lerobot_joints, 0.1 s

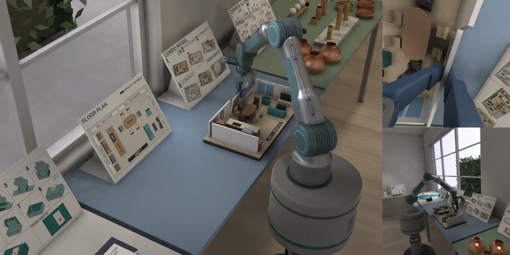R joints 39 38 93 4 42 48, 523 -379 90, 12 -4 -99, 99 2 12, 7. Torso joints 118. Base. Camera -412 1600 1463, 42 -69 -58, -86 -51 -1
{"j1.pos": 38.6, "j2.pos": 38.2, "j3.pos": 93.4, "j4.pos": 4.1, "j5.pos": 41.5, "j6.pos": 47.6, "grip.pos": 8, "t1.pos": 118.1, "forward.pos": 0.0, "left.pos": 0.0, "turn_left.pos": 0.0}

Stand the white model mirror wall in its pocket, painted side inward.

{"j1.pos": 38.1, "j2.pos": 39.7, "j3.pos": 90.9, "j4.pos": 2.8, "j5.pos": 45.0, "j6.pos": 49.2, "grip.pos": 0, "t1.pos": 118.2, "forward.pos": 0.0, "left.pos": 0.0, "turn_left.pos": 0.0}
